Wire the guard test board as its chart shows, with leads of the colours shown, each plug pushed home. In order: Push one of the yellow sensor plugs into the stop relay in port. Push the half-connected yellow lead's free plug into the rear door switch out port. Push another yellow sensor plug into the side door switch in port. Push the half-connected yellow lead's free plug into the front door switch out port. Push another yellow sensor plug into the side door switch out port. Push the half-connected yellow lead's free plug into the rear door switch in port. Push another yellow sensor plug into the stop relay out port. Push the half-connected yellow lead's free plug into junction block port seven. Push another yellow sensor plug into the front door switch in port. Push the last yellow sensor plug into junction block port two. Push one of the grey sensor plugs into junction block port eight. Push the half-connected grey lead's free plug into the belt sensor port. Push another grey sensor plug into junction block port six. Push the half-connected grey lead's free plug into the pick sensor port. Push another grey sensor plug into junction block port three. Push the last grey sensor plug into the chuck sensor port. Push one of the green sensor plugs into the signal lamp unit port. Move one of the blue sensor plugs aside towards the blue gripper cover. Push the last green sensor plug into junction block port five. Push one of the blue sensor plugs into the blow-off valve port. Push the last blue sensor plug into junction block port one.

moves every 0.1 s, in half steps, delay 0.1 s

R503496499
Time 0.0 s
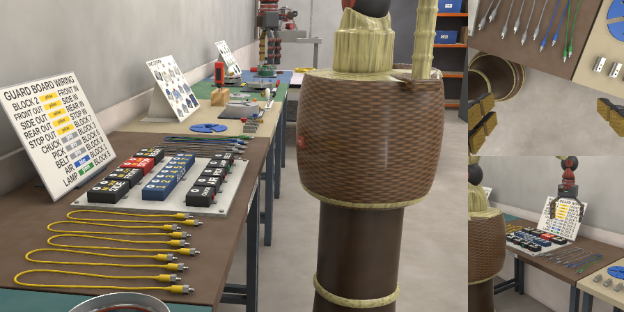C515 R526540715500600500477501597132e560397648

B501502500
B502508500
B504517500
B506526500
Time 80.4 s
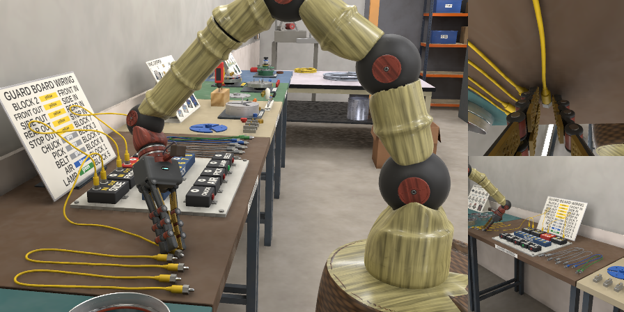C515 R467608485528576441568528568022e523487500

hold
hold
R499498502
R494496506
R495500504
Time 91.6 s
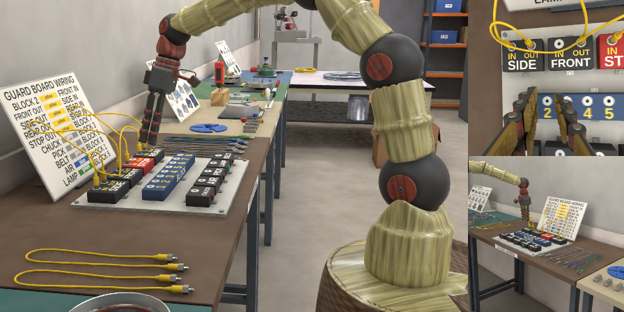C515 R442576571478597489512514598024e537481516

R509510380489492466500
R508512381488492468500
R509514380490494469500
R509512380491494467500
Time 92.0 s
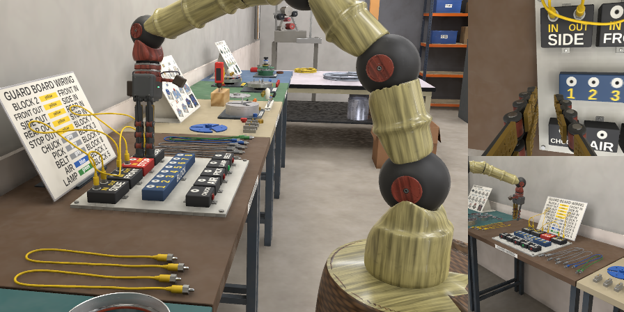C515 R444578547501598482511518598024e531482509

R511512380491494467500
R508512381488494468500
R509514380488494468500
R511514380488494468500
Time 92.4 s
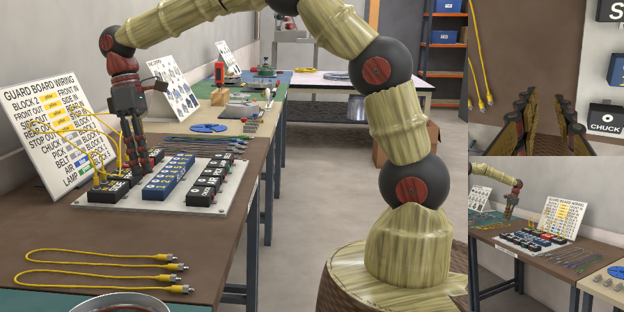C515 R445581523524594477512521597024e523485503

R511516380491494467500
R510520382490494469500
R507534387490496469500
R507548401490496472500
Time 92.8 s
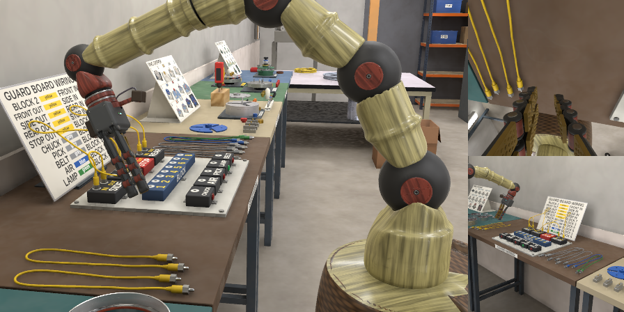C515 R447585499545585473512524596024e513491496

R503556428493496480500
R503552458494498490500
R502532483
hold
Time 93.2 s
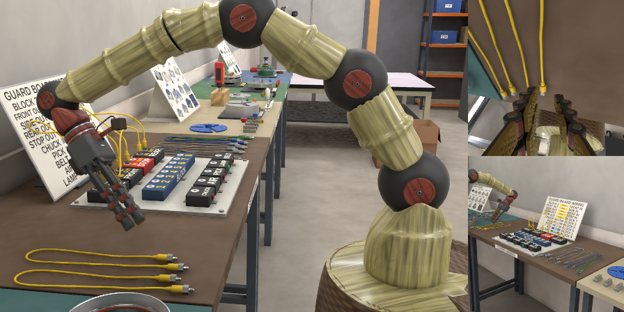C515 R447596484558576471514527595024e503500491

hold
hold
R512500495
R524504490
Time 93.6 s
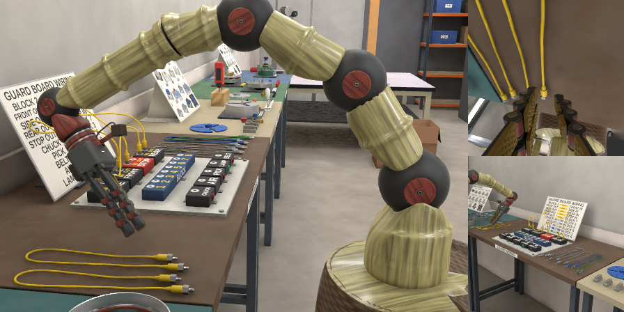C515 R447598484557576470514528595024e503500492

R540506485
R550510484500502500500
R551518482
R544524483
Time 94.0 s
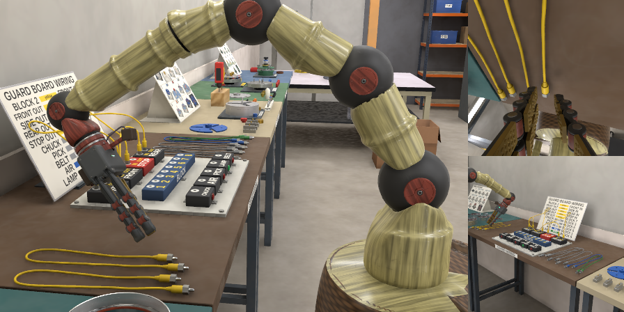C515 R454600481557576469515528595024e507497490

R527526485
R513524489
R505520491
R501518494
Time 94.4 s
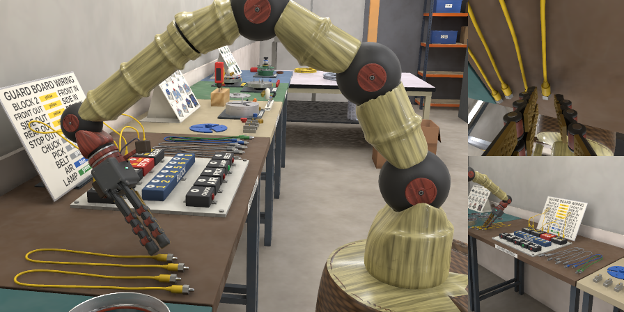C515 R460605479557576469515528595024e509496489

R502512496
R502508496
hold
R502502496500502500476
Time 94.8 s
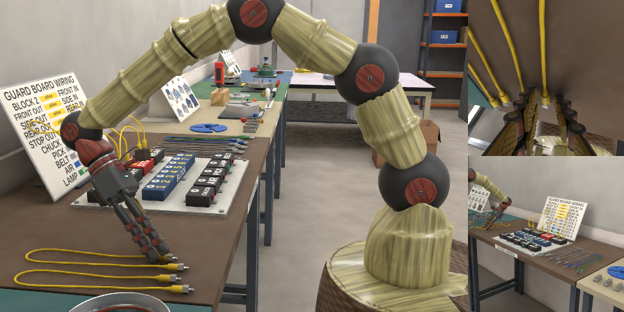C515 R460608478557576469515528595024e507497489

hold
R504502497500500500500
hold
hold
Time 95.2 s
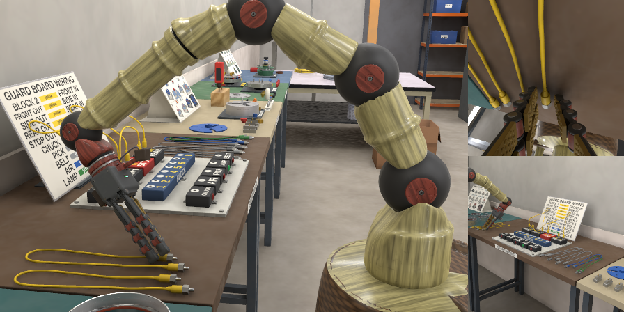C515 R460608478558576469516527595023e507497489

hold
hold
hold
hold
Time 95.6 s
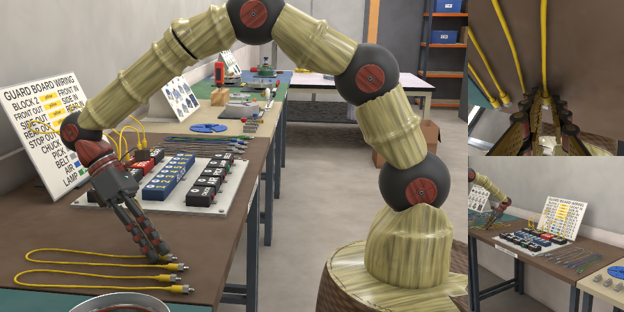C515 R460608477557576469515528595013e507497489

R502500501
hold
hold
R501478507501500503500
R499454513502502505500
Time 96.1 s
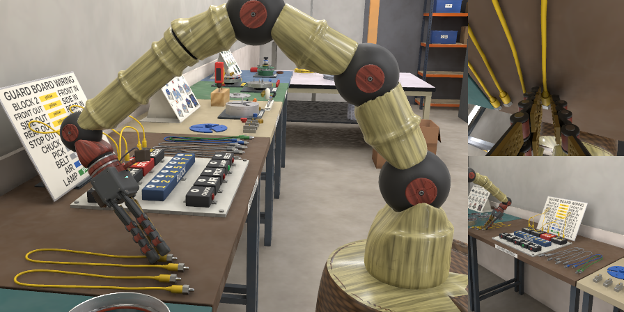C515 R460608477558575469515528595012e507497489

R498420524504502514500
R498402533507504520500
R493396546509504525500
R491402559508504527500
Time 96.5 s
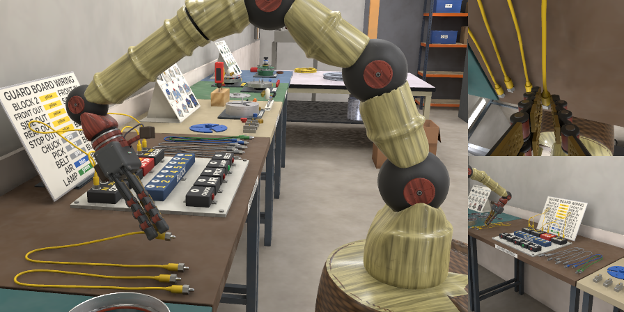C515 R459595482550581470515527595012e516489490

R485414569508504527500
R482424579508504527500
R479436589508504527500
R478444595510504528500
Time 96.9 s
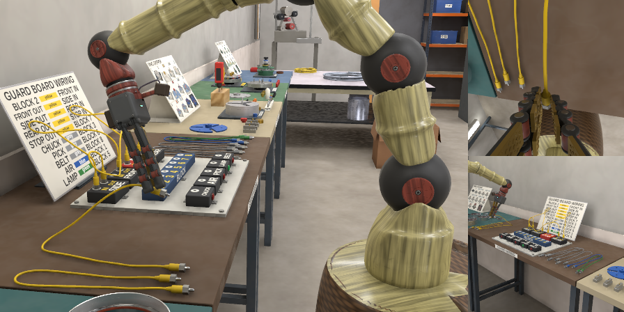C515 R456578496532591473513524596012e530479492

R477454599510504528500
R478462602510504531500
R476472606510504531500
R475478607510504531500
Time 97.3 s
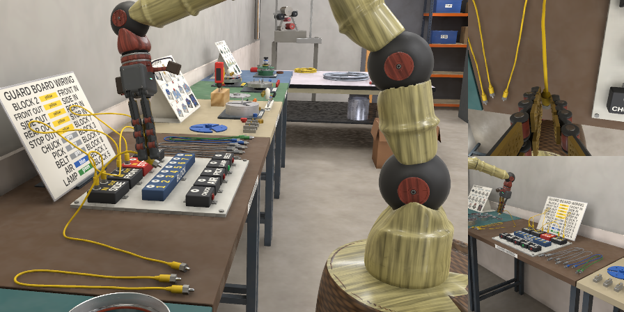C515 R450568516513597477511522597012e538476497

R475484607511504529500
R475488607511504529500
R475490607510504531500
R475494607510506531500
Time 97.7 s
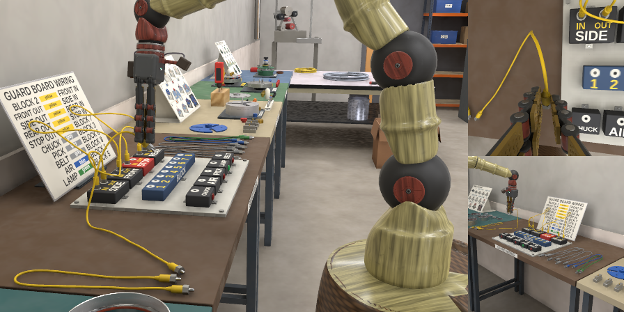C515 R445565539492598483510517598012e542475502

R474496609510506531500
R474496609510506531500
R473496608510504531500
R473496606510504531500
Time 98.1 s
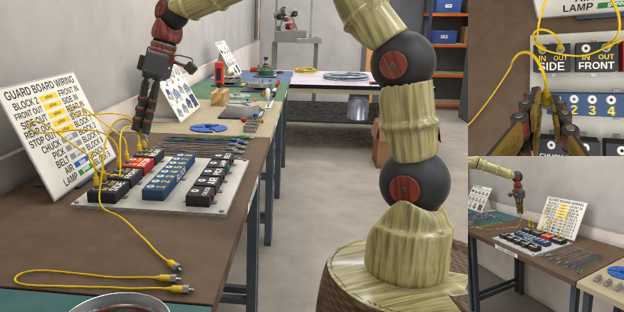C515 R439565561471595490510514599012e543476508

R473496606510506531500
R474496609512506532500
R474498609512506532500
R474502609510506531500
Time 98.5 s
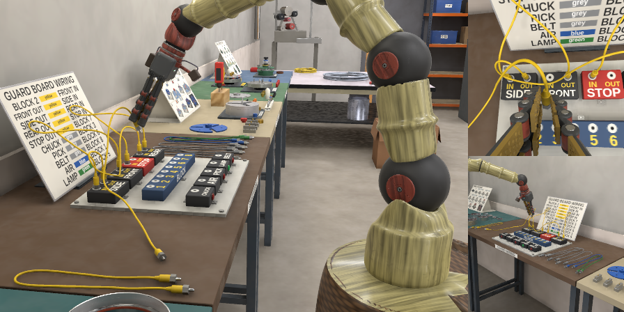C515 R434564584452588497511509599012e543480517

R473512606510506531500
R473520604510506531500e483538557
R476538594510506531500e483544557
R480556582510506528500e483550557
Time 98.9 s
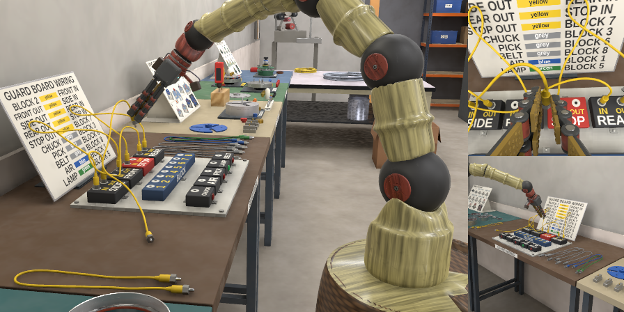C515 R428567606435576504512505599012e541486527

R488578559509504525500
R491584536508504523500
R499578515506504515500
R501562503
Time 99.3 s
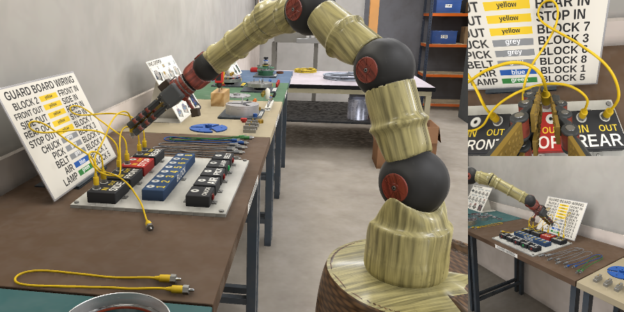C515 R424581620423563510514502599012e538496536

R502534496501500503500
hold
R502498496
hold
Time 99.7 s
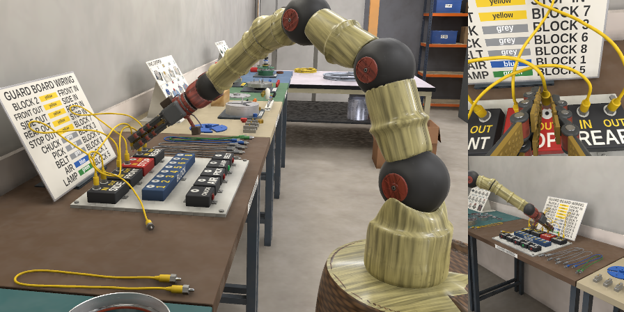C515 R424590621421560511515501599012e537500538

hold
hold
R501510498
R501522498
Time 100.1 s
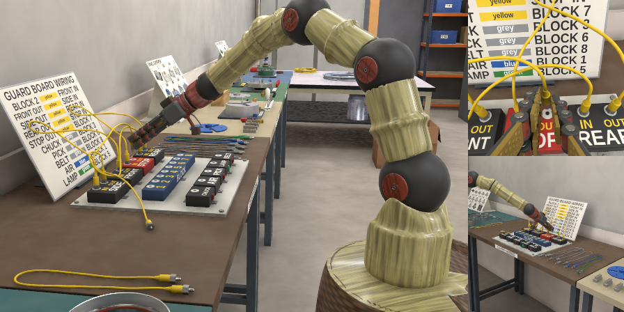C515 R424590620421560511515501599012e537500538

R501524498
R503514499
R504508497500502500500
R504506497
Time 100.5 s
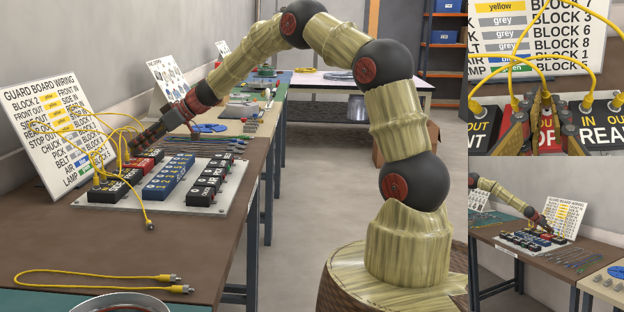C515 R424594621421560511515501599012e536502539

R504506497
R504508497
R504508497
hold
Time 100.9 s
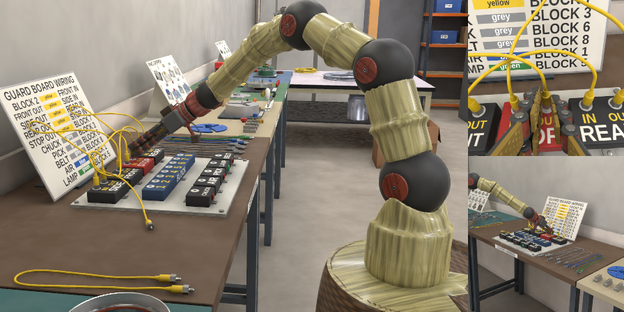C515 R424596621421560512516501599012e536503540

hold
R504512497
R504518497
R504524497
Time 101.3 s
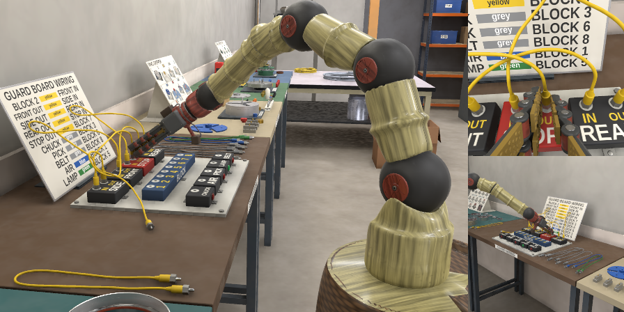C515 R424596620421560512516501599012e536503540

R504528497
R504528497
hold
R504510497
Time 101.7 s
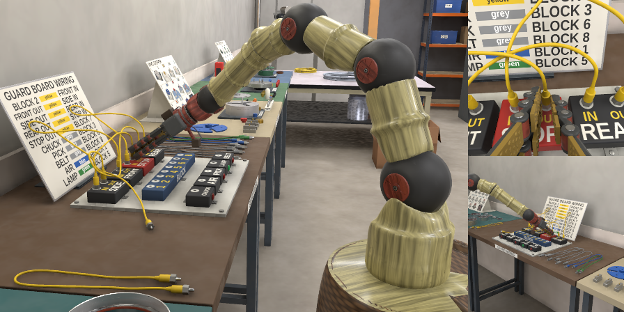C515 R424598621420559512516501599012e536505540

R502502496
R502498496
R502494496
R502492496
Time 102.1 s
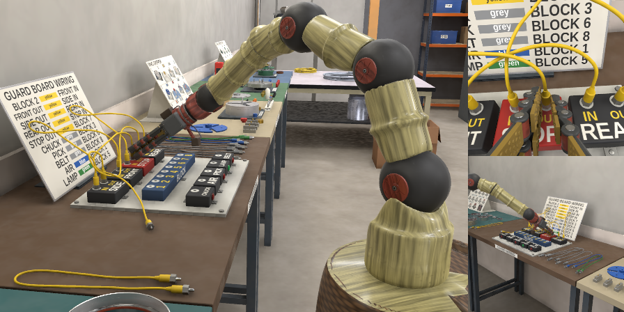C515 R424598621421560512516501599012e536504540

hold
hold
R502494496499500502512
hold
hold
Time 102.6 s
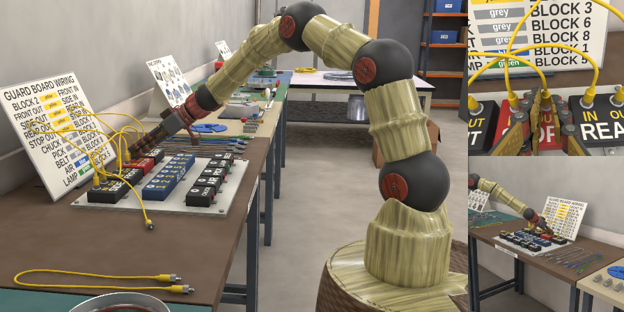C515 R424598621421561512516501599012e536504540

R503494499
hold
hold
R508492498
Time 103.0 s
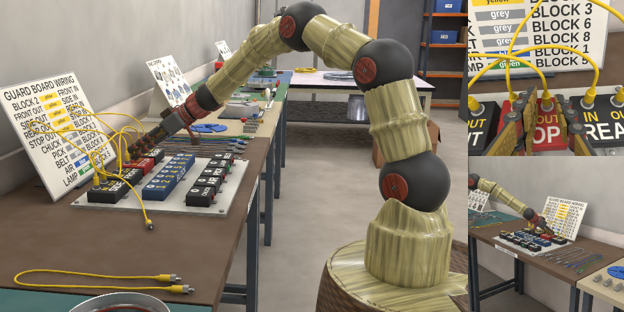C515 R424597620421560512516502599024e536504540

R516482495
R526470494
R533460493
R537446495496500498500
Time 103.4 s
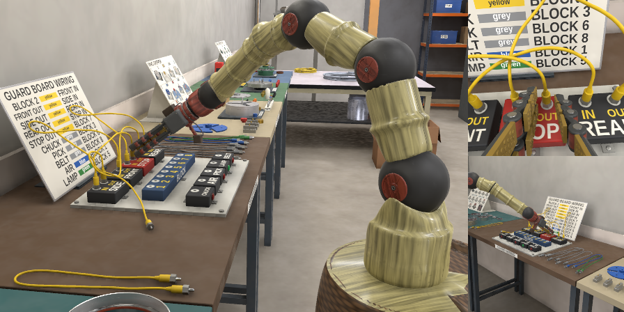C515 R427595620421560512516502599024e538501539

R534430496489500496500
R526424494480500491500
R518428492474502488500
R517440482471504486500
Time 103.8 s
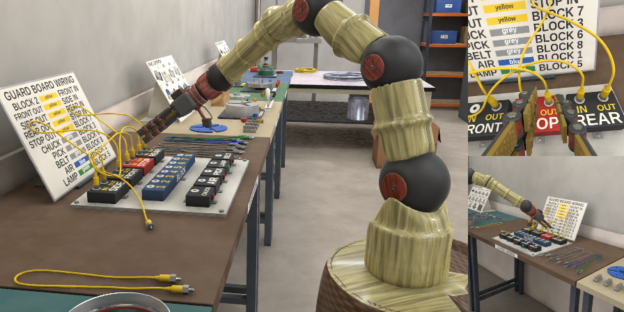C515 R433582619422563508516508598024e542494536

R518450464467504484500
R520464443466506483500
R519482428465506481500
R518498421466506479500
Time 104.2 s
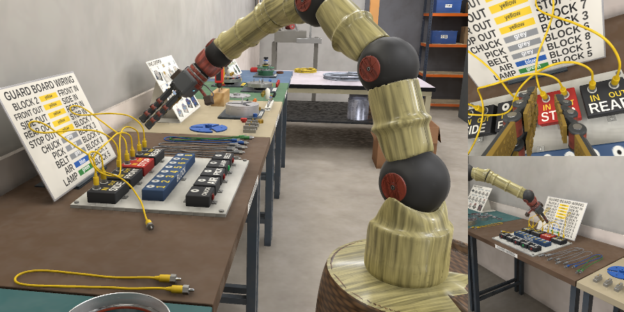C515 R436573613429571496522527594024e543489534

R517508423464508478500
R515510424464508478500
R516512425467508477500
R516512422468508475500
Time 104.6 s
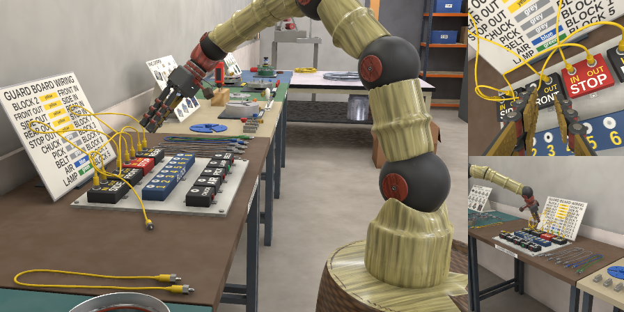C515 R439574597440578482532545583024e543487531

R517512420469508474500
R516514422470508472500
R516514422470510472500
R516514422471510470500
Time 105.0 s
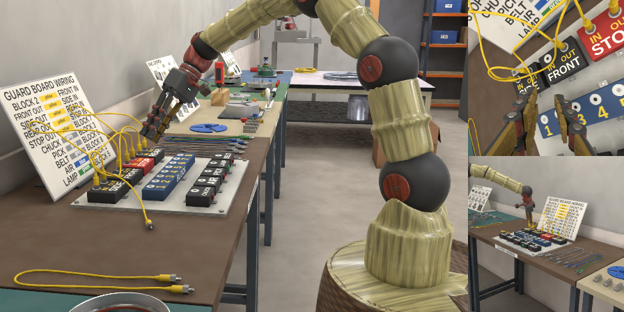C515 R442576582452582468546554570024e541486528

R516512422472510471500
R516512422473510469500
R516514422474510468500
R516514422477508467500
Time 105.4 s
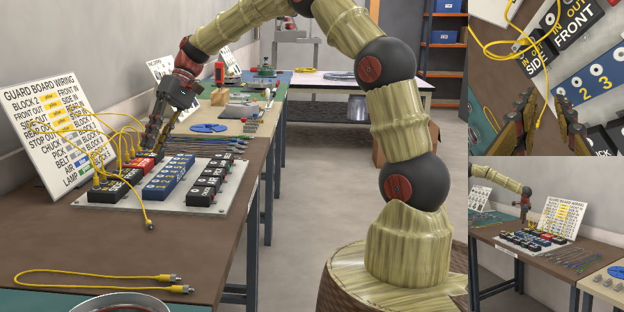C515 R445580566466583456563555555024e538486526

R514514421477508467500
R514514421477510467500
R515520424480510466500
R511530426481508464500
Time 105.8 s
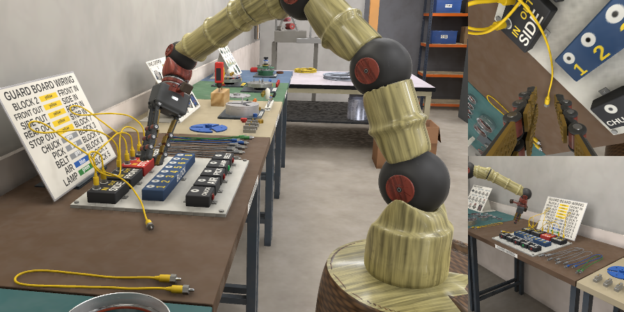C515 R447583551482581445578546542024e533487524

R504542431483508465500
R497550448487508470500
R492552468492504482500
R494538485495502493500
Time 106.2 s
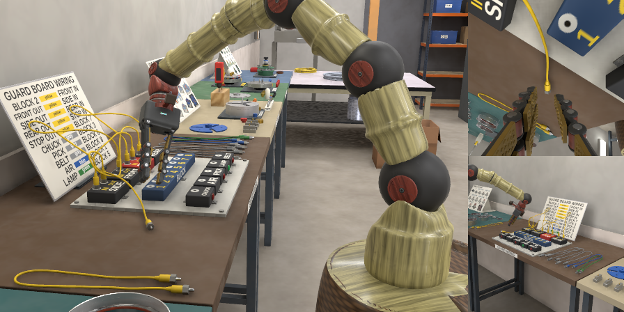C515 R448592537497577436590530533024e525492524

R498518495
hold
hold
hold
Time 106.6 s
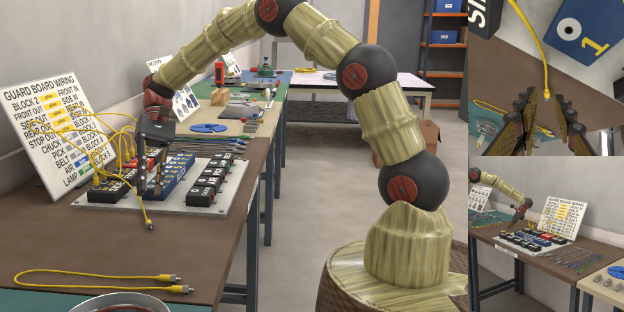C515 R447597536500575434591528531024e522495525

hold
R505500487
R510504474500498500500
R514508458500496500500
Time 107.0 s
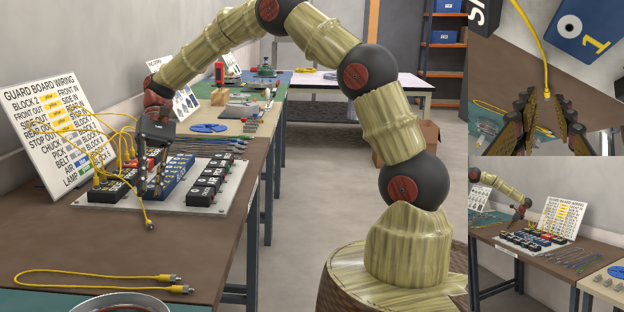C515 R447598534499575434591528531024e522495525

R515512449
R514518446502496501500
R511524451
R506526469500496500500
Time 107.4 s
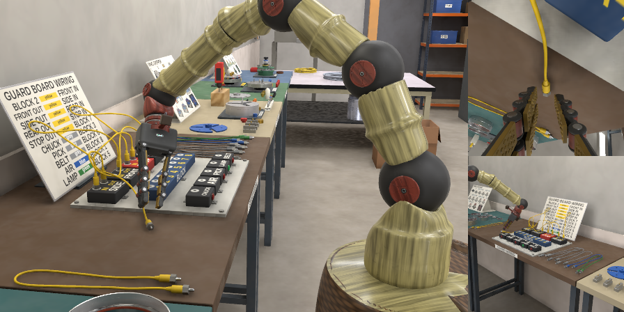C515 R450601524501576435590528534024e523492520

R500524484
R497522494
R497516496
R499512497
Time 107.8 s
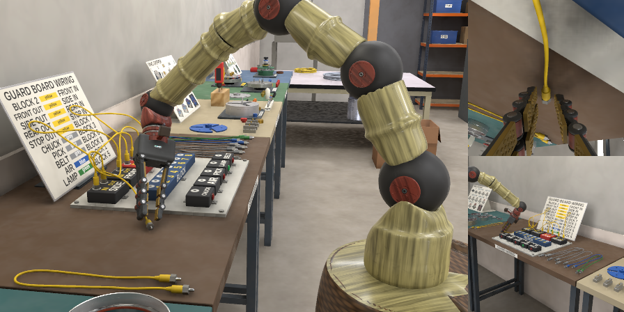C515 R449607521502576435590528535024e521494519

R501508498
R501504498
hold
R501502498500500500476
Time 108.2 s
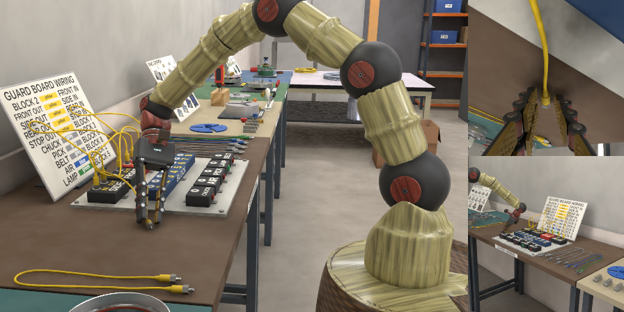C515 R449608521502576435590528535024e520495520

hold
hold
R501502498502500501500
hold
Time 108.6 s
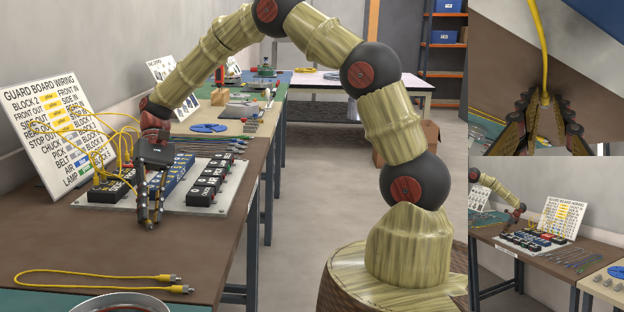C515 R449609521503576435590527535017e520495520

hold
hold
hold
hold
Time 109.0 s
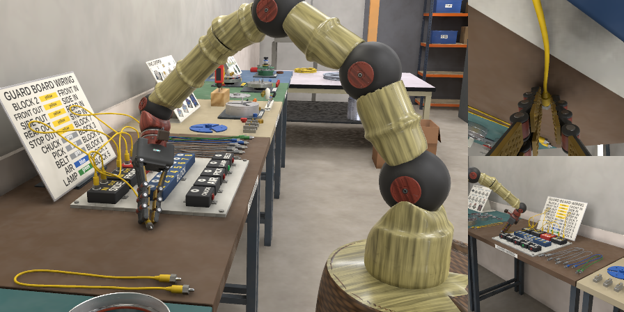C515 R449609521502576435589528535013e520495520

hold
R505478503502500501500
R507452508503500506500
R506418517506496517500
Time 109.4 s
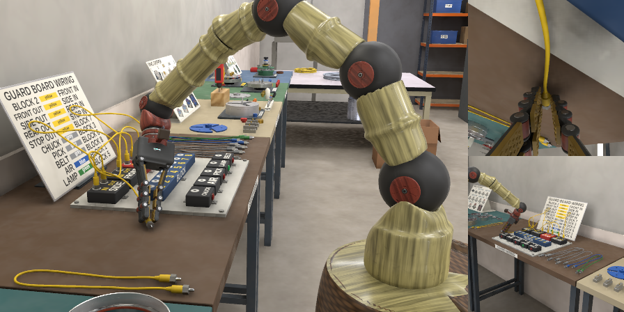C515 R449607521502576435589528535012e521495520

R508402523512492527500
R509398534516490534500
R508406543516490534500
R508418557516490534500
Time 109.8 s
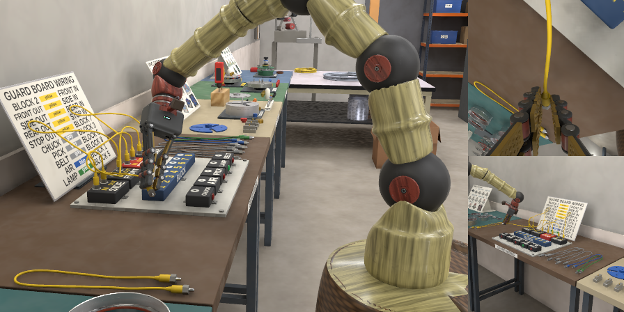C515 R450588527489581442580542543012e532484515

R507426566518490533500
R509436576521490532500
R509442580521490532500
R509454587524490531500
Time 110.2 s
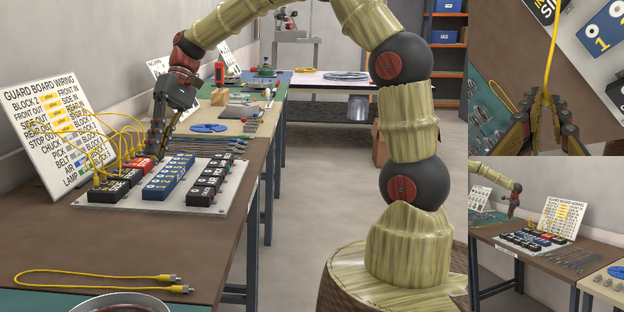C515 R451574542474583451566553554012e543478512

R510464590525490530500
R509470592527490531500
R508476593528490529500
R509482596528492527500
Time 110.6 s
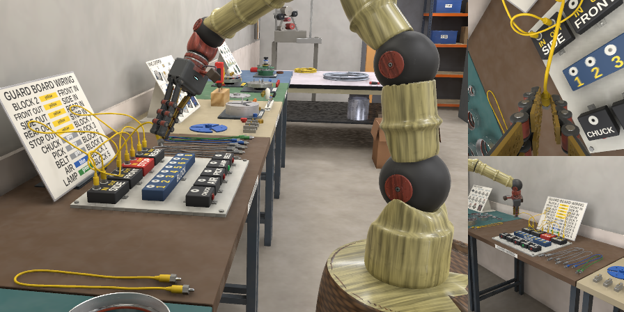C515 R452567561459583463549555568012e549476514

R509488596528492527500
R509492596528492527500
R510494594531492526500
R509494596532492525500
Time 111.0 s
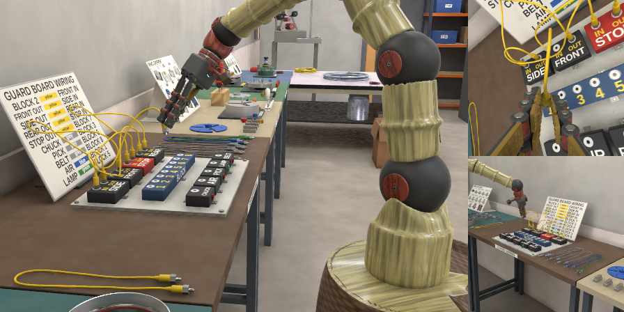C515 R454565581445580475534548581012e553477518

R509494596533492523500
R509498596534494521500
R507506595534494521500
R506514592534494521500
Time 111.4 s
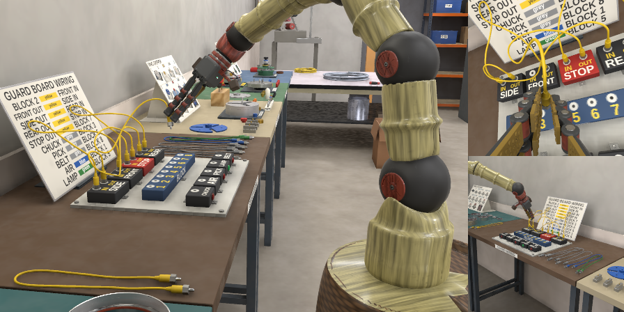C515 R455565601434574489522533592012e554479523

R508526589535496519500
R506540576534496517500
R507550561533498516500
R505564541529498514500
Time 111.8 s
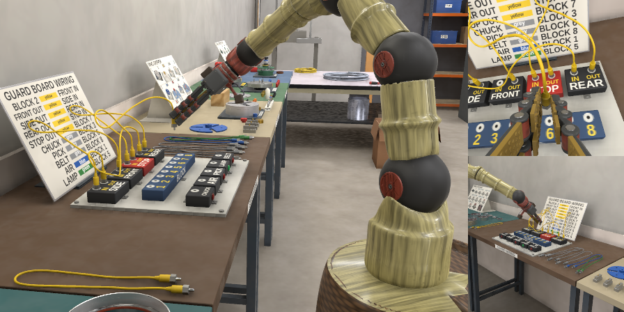C515 R456572618425567503515513598012e555485530

R504574525526500512500e493532526
R503570511517500507500e488528526
R501558503
R502534496
